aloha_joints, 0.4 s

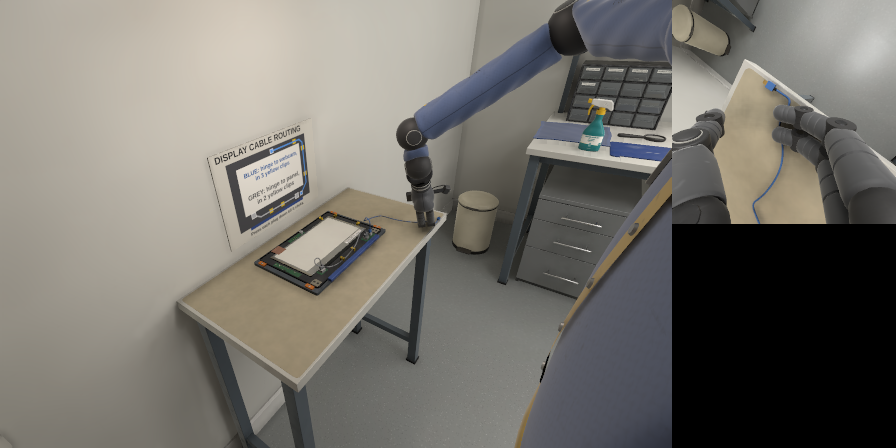R joints 90 57 -125 98 -68 -25 5, 681 -604 831, 6 -40 -91, -59 72 -36, 64, tips 0 -91 176, 15 -4 167, -15 -5 167. Torso joints 829. Base. Camera 164 330 1468, 61 -59 -52, -72 -70 -5
[1.575, 0.999, -2.189, 1.706, -1.191, -0.439, 0.093, 0.42, 0.000, -0.091, 0.176, 0.015, -0.004, 0.167, -0.015, -0.005, 0.167, 0.829, 0.000, 0.000, 0.000]

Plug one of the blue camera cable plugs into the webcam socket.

[1.572, 1.038, -2.199, 1.760, -1.179, -0.476, 0.060, 0.47, 0.000, -0.091, 0.176, 0.015, -0.004, 0.167, -0.015, 0.012, 0.175, 0.829, 0.000, 0.000, 0.001]
